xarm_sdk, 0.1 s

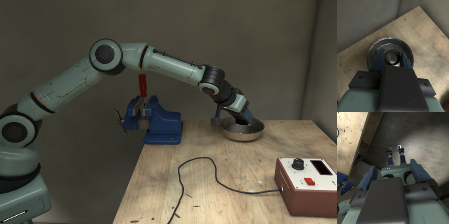R 297 5 304, 0 0 -100, 0 -100 0, 94. L 269 789 71, 1 71 -70, 100 -1 0, 44. Camera 736 109 415, -74 57 -37, 62 78 -4
right.set_servo_cartesian([297.3, 5.2, 303.6, 180.0, 0.0, 0.0])
right.set_gripper_position(850)
left.set_servo_cartesian([269.1, 788.6, 71.4, -179.7, -45.3, 89.0])
left.set_gripper_position(398)

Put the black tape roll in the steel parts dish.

right.set_servo_cartesian([297.3, 5.3, 303.6, 180.0, 0.0, 0.0])
left.set_servo_cartesian([267.4, 787.1, 44.4, -179.7, -45.1, 88.9])
left.set_gripper_position(353)
